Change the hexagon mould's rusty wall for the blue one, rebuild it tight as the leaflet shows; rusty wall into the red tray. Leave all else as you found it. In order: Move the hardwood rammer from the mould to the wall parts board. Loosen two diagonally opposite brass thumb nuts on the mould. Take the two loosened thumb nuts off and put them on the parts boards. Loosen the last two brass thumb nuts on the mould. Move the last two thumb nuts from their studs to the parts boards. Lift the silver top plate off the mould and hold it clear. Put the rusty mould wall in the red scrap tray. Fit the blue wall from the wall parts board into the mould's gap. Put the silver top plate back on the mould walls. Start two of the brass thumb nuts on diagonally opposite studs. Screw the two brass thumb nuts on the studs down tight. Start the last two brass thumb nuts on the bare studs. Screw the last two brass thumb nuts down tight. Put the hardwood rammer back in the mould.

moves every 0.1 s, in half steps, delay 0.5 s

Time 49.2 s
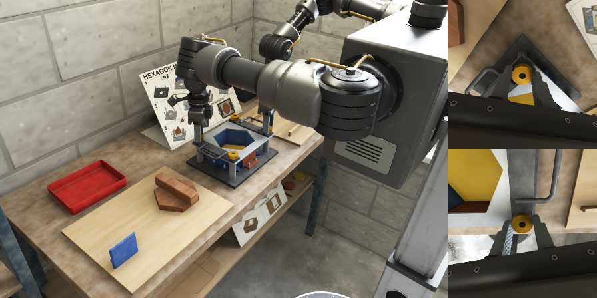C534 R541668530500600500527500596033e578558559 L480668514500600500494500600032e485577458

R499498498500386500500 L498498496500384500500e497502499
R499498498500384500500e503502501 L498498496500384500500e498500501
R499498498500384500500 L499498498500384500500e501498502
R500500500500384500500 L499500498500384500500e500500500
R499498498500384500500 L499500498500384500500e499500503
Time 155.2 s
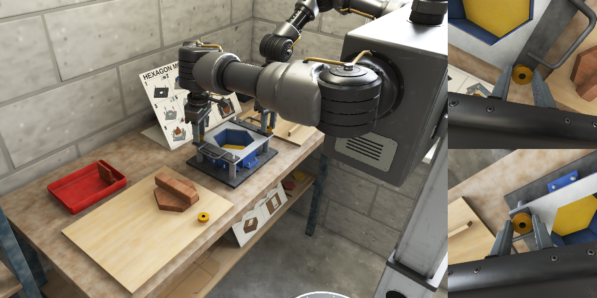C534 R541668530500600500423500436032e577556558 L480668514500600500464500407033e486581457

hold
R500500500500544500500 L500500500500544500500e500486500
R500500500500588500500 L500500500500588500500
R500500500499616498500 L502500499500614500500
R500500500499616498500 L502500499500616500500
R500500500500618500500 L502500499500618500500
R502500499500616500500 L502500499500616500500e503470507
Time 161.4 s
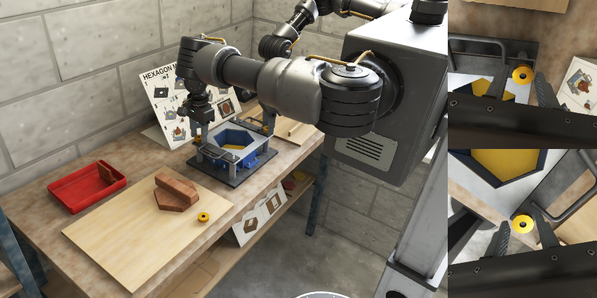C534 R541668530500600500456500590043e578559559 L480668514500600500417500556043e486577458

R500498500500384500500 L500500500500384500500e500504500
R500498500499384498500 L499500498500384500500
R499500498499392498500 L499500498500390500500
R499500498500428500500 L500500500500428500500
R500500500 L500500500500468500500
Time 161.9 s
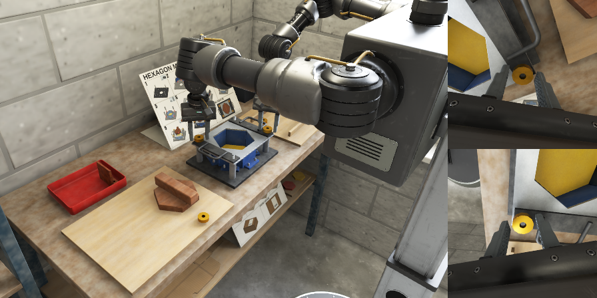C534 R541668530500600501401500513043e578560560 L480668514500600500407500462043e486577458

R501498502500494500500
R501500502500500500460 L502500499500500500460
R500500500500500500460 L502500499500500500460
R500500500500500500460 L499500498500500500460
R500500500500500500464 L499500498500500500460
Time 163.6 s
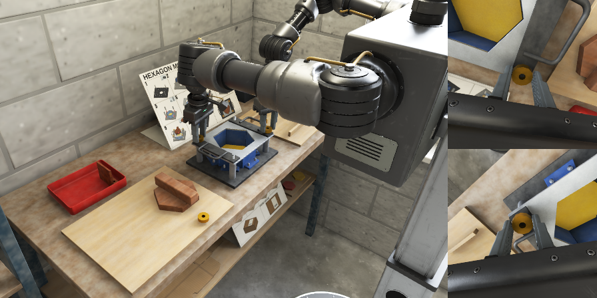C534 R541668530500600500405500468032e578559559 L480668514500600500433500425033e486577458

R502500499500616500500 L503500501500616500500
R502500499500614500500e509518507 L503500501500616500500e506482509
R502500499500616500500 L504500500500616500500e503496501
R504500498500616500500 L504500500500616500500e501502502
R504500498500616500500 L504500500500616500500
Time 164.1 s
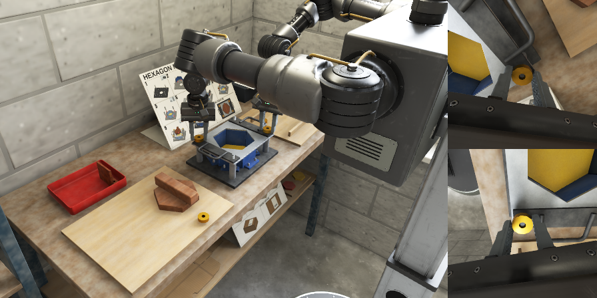C534 R540668530500600500422500562032e580565562 L480668514500600500401500515033e486571459

R504500498500616500500 L504500498500616500500e501500502
R503500497500618500500 L506500498500616500500e499502498
R503500497500616500500 L506500498500616500500e497506499
R503500497500616500500e505516502 L506500498500616500500e498502501
R503500497500614500500e500498500 L506500498499616498500e501504502
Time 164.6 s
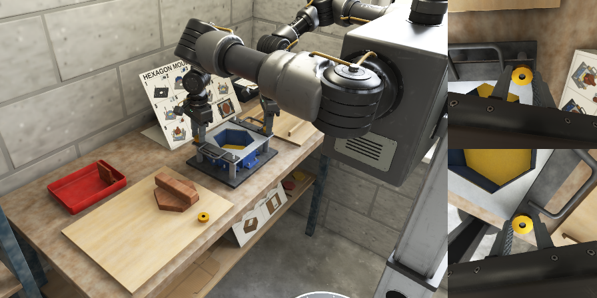C534 R540668530500600500508500600032e583570563 L480668514500600500457500591033e487568460

R503500497500616500500 L505500496497616499500e502504504
R503500497500616500500e500502500 L505500496498616501500e503500501
R503500497500616500500e497494499 L505500496500616500500e498498501
R501500497500616500500 L504500494500616500500e497502499
R501500497500616500500e500504500 L504500494498614501500e502506499
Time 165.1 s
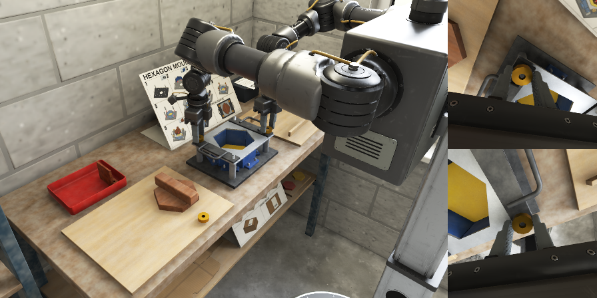C534 R540668531500600500588500548032e584574564 L480668515500600500552500585033e487568460

R501500497500616500500e497498499 L502500495498616501500
R501500497500616500500 L502500495498616501500e500498504
R501500497500616500500e500506500 L502500495498616501500e501502502
R501500497500616500500e501498497 L500500496498616501500e497508499
R501500497500616500500 L500500496500616500500
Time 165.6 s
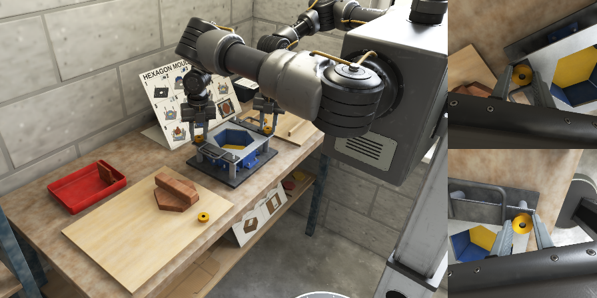C534 R541668531500600500589500454032e584574564 L480668515500600501600500503033e487568460

R499500498500616500500e503508501 L500500496500616500500
R499500498500610500511 L498500496500608500510
R499500498501572502500 L498500496500572500500
R499500498501532502500
R500500500500506500500 L500498500500506500500
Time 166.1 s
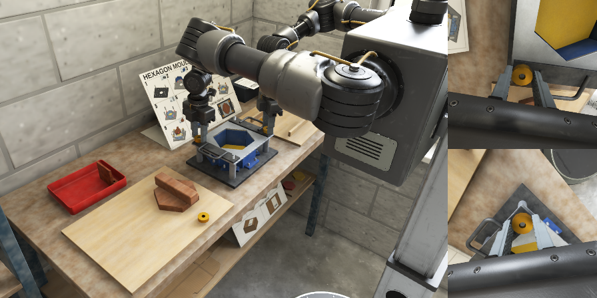C534 R541668530500600500510500401032e584574564 L480668515500600500558500418033e488568460

R500500500500494500500 L500498500500494500500
R500500500500456500500 L500500500501456502500
R502500499500414500500e492480497 L500500500501414502500
R500498500500390500500 L500500500500390500500
R499498498500384500500 L500500500500384500500
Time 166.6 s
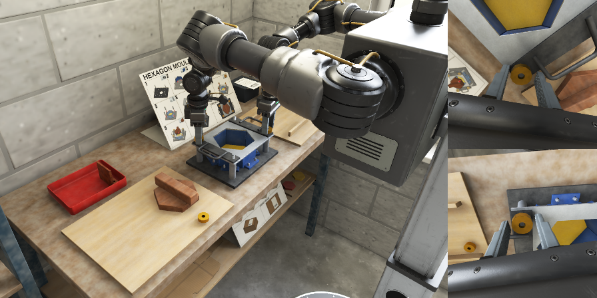C534 R540668530499600500450500413043e585576564 L480668514500600500500500400043e489565461

R499500498500384500500 L500500500500384500500
R500500500500384500500e491476495 L500500500500384500500
R501500502500384500500 L500500500500384500500
R500498500500384500500 L501500497500384500500
R501500497500384500500 L499500498500384500500
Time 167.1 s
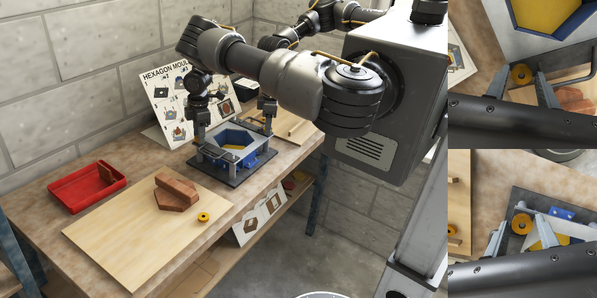C534 R540668530499600500504500400043e584573564 L480668514500600500553500415043e487569459

R500498500500384500500e491476493 L500500500500386500500e500516500
R500500500500384500500 L500500500500384500500e501504502
R500500500500384500500 L503500501500384500500
R502500499500384500500 L502500499500384500500e500500504
R500498500500384500500 L502500499500386500500e500498500
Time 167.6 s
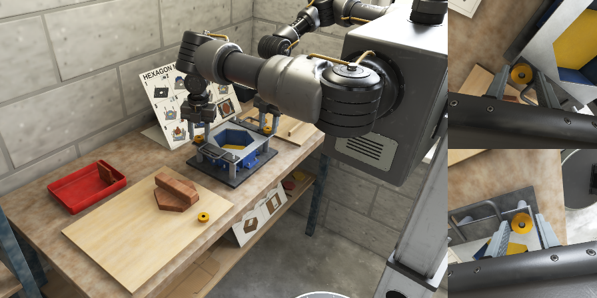C534 R541669530500600500586500449043e582568563 L480668514500600500600500498043e486576458

R500498500500386500500e496486495 L498498501500386500500e501496502
R500500500500386500500 L500500500500386500500e501502502
R500500500500386500500e497494497 L500500500500384500500e500500500
R500500500500384500500e503504501 L502500499500384500500e499498498
R502500499500384500500 L499500498500384500500e498500501
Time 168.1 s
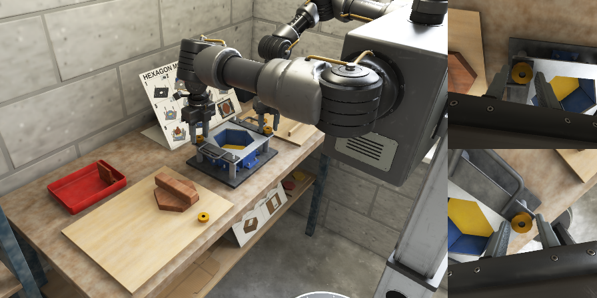C534 R541669530500600500590500544043e579562561 L480669514500600500556500583043e486577458

R500500500500382500500e500498500 L500500500500384500500e500500500
R500498500500384500500e501502502 L500498500500384500500e500500500
R500500500500386500500 L502498499500386500500e500502500
R500500500500384500500e503504503 L502500499500384500500e500500500
R500500500500382500500 L500502500500382500500e501498502
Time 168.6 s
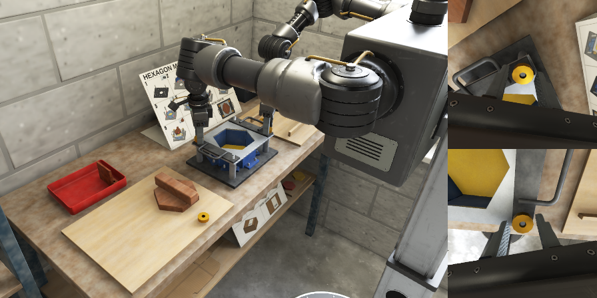C534 R541669530501600500514500599043e579561560 L480668514500600500463500593043e486577458

R502500499499384498500e500498500 L498500501500384500500
R500498500500384500500e501502502 L500498500500384500500e499502498
R499500498500384500500 L501500497500384500500e498500496
R500500500500384500500 L500498500500384500500
R500500500500384500500 L500500500500384500500
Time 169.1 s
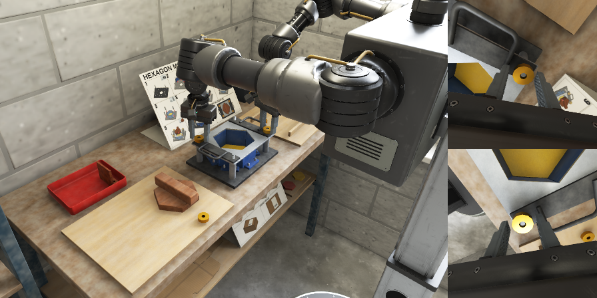C534 R541669530500600500425500566043e579561560 L480669514500600500402500520043e486577458

R500500500499390498500 L500500500502390499500e497518499
R500498500500428500500 L499500498500426500500
R500498500500470500500
R502500499500494500500
R500500500500500500460 L503500501500500500460
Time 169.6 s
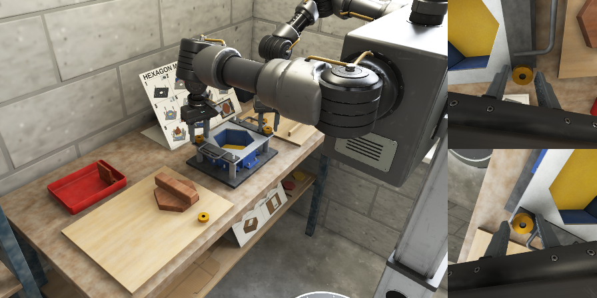C534 R541669530500600501403500474043e578559559 L480668514500600500429500430043e486579458

R500500500500500500460 L500500500500500500460
R500500500500500500460 L500500500502500499460
R500500500500500500460 L500500500502500499461
L499500498500500500500
hold
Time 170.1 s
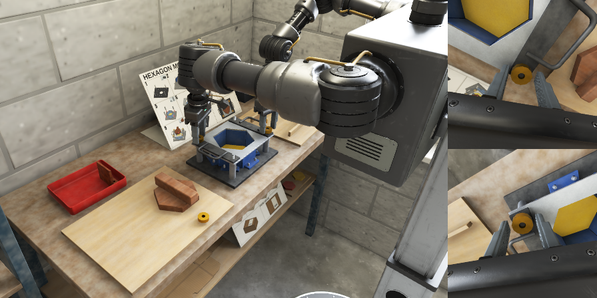C534 R541668530500600500423500436043e577557558 L480668514500600500464500407043e486580457

hold
hold
hold
hold
R500500500500546500500 L500500500500546500500
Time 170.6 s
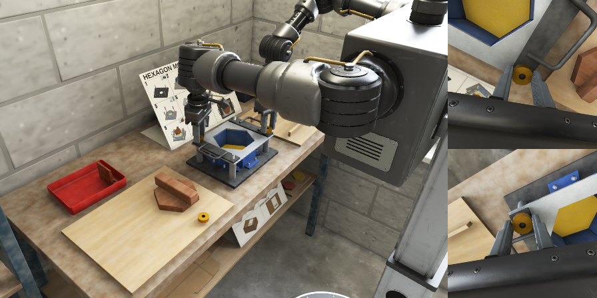C534 R541668530500600500423500436032e577557558 L480668514500600500464500407031e486580457

R500500500500592500500 L500500500500592500500
R500500500500620500500 L500500500500622500500
R500500500500624500500 L500500500500624500500e502470504
R500500500500624500500 L500500500500624500500
R502500499500622500500 L500500500500622500500
R502500499500622500500 L502500499500622500500
R502500499500622500500e508518510 L502500499500622500500
R502500499500624500500 L502500499500624500500
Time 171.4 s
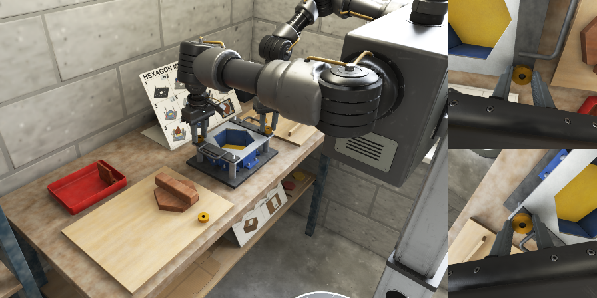C534 R540668530500600500400500491032e579562560 L480668514500600500418500443031e486576458

R502500499500624500500 L502500499500624500500e505484507
R504500498500622500500 L504500498500622500500
R504500498500622500500 L504500498500620500500e499500503
R504500498500622500500 L504500498500622500500e500504500
R504500498500620500500 L504500498500622500500e500506500
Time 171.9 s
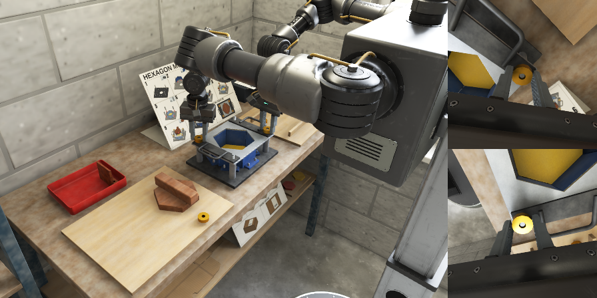C534 R540668530501600500441500581032e581567562 L480668514500600500409500542031e487569459

R503500497500622500500 L506500498500622500500e500504500
R503500497500624500500e503506501 L506500498500622500500
R503500497500624500500e497496499 L506500498500622500500e499500503
R503500497500622500500 L505500496500622500500e497504499
R503500497500622500500e500502500 L505500496500622500500e496506495
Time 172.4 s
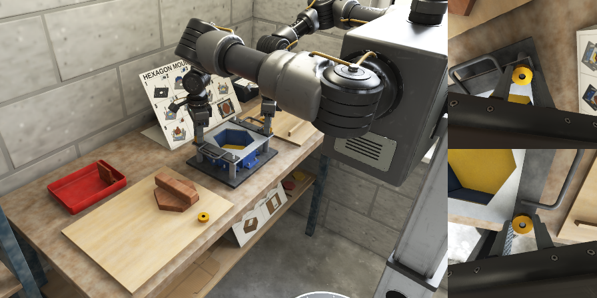C534 R540669530500600500540500592032e584573564 L480669514500600500490500599031e488569460

R503500497500618500500e497498499 L505500496500618500500e496502500
R503500497500596500500 L505500496500598500500
R500500496500576500500 L502500495500576500500e497500499
R500500496500562500500 L502500495500562500500
R500500496500558500500e498498501 L502500495500558500500e497502499
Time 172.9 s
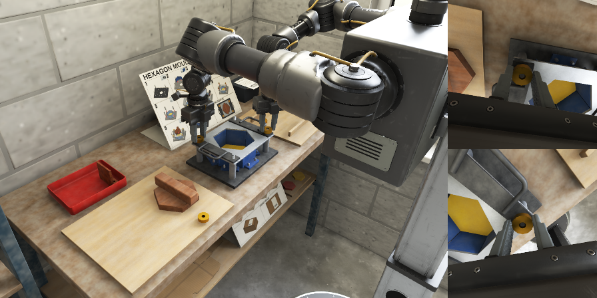C534 R540669531500600500599500511032e584574564 L480669515500600500580500559031e488568460

R500500496500558500500e493488499 L502500495500558500500e497504499
R500500496500556500500 L502500495500556500500
R500500496500558500500 L502500495500556500500e497500499
R501500497500558500500 L502500495498558501500
R501500497500560500500 L500500496498558501500e500506500
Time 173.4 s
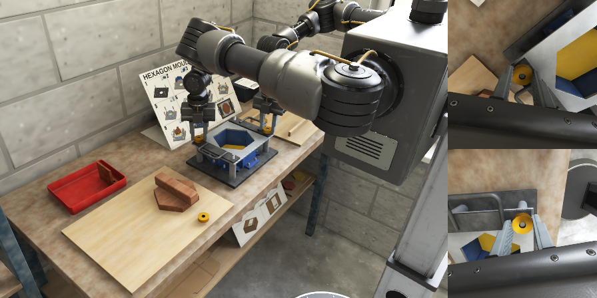C534 R541669531500600500582500443032e584575564 L480669515500600500600500491031e488568460

R499500498500558500500e497500499 L500500496500556500500
R499500498500546500500e495488498 L500500496500544500500e497504497
R499500498500488500500e503502501 L499500498500488500500e501498502
hold
hold
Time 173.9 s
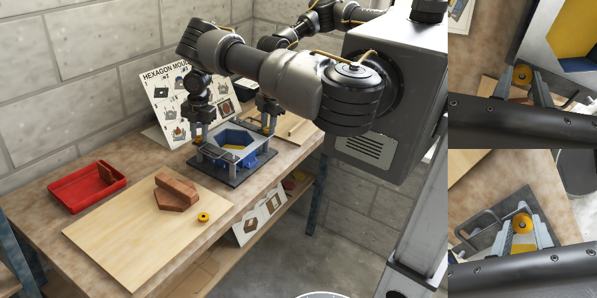C534 R541669530500600500547500412032e584575564 L480669515500600500584500446031e488568460

hold
hold
R500500500500498500514 L500500500500496500515
hold
hold
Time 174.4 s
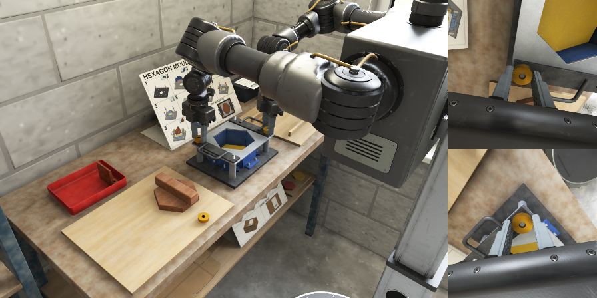C534 R541669530500600500538500407033e584576564 L480669515500600500578500437031e488568460

L500498500
R500492500 L500492500
R500474500500498500500e496468500 L501472497500498500500
R501450508500490500500e502440504 L502450488500492500500
R503430529500466500500e515424511 L503430464500478500500
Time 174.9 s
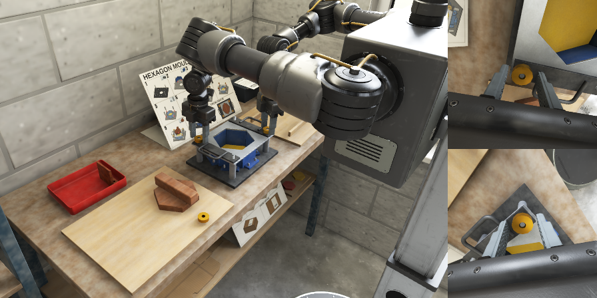C534 R541669530500600500539500408046e584576564 L480669515500600500579500438046e488568460

R504428552500438500500 L505428438500462500500
R505450576500412500500 L508450408500446500500
R504476589500398500500 L510478392500436500500
R502492596500392500500 L509494384499428498500
R502498596500390500500 L510500386499428498500
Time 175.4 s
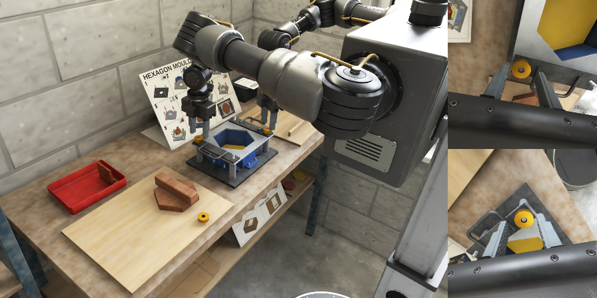C534 R541661533500600500547500412046e585566565 L480660512500600500583500444046e485561457

R504500595500390500500 L512502381497426499500
R506500595500390500500 L512500381497428499500
R506506595501390502500 L512500381499428498500
R505520593503392501500 L513502383499428498500
R504544585503402501500e496530500 L511508383499428498500
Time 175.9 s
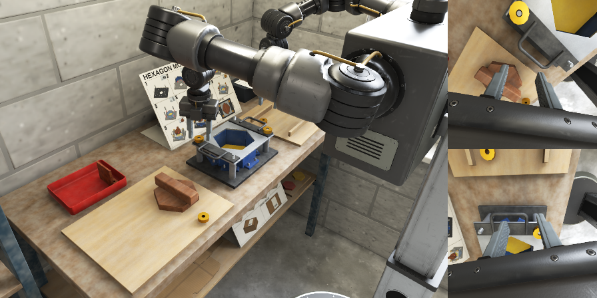C534 R542654554500600500597500474046e594558570 L482654487499600501600501493046e468557434

R503570570502418499500e492556501 L511520390497432499500
R504592546500446500500e488578496 L509544401497440499500
R501594523501472502500e488578498 L507568422497450499500e490548444
R501582508e492570497 L506592450499468498500e494566470
R501558502 L504598472500484500500e500568489
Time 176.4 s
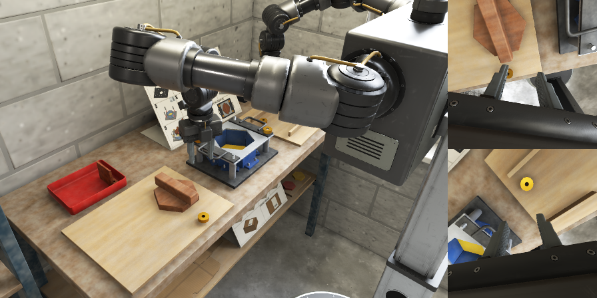C534 R543658576500600500580500560046e596557571 L485654459499600501585500552046e459560410

R499530498 L503584490
R499508498500500500500 L499556498
L500528500
hold
hold
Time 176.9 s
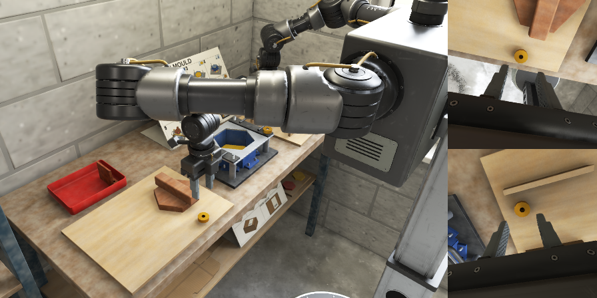C534 R543678583500600500562500578046e594574570 L487671442500600500561500579046e457573398

hold
R501518502 L501516502
R499536503 L501536502
R499550503 L501548502
R499548503502500499500 L498546501
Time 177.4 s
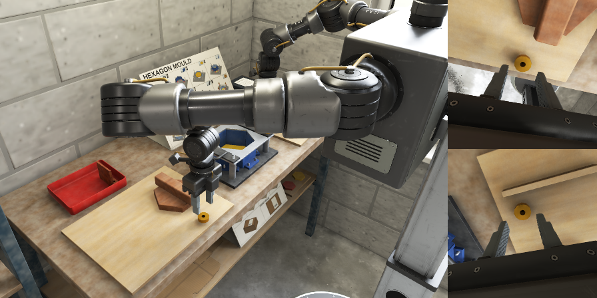C534 R543679583500600500562500578046e593575570 L487679441500600500561500579046e458578398

R500538500 L500536500
R500524500 L502524499
R500512500 L502512499
hold
hold
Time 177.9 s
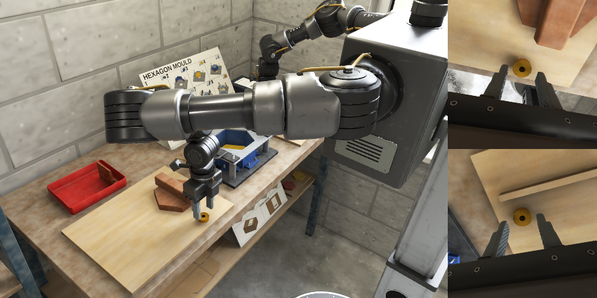C534 R543687583500600500562500578046e591581568 L487687442500600500561500579046e459584399

R500498500500500500460 L500500500502500499460
R500498500500500500460 L500500500502498499460
R500498500500500500460 L500500500500498500460
R500500500500500500469 L500498500500500500467
R500500500
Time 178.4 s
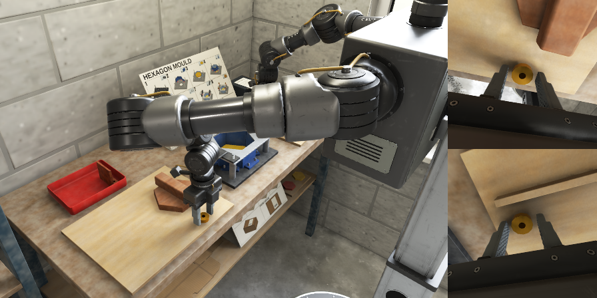C534 R543690583500600500562499578046e590584567 L487690442500600500561500579046e459586400

hold
hold
L500500500
hold
hold
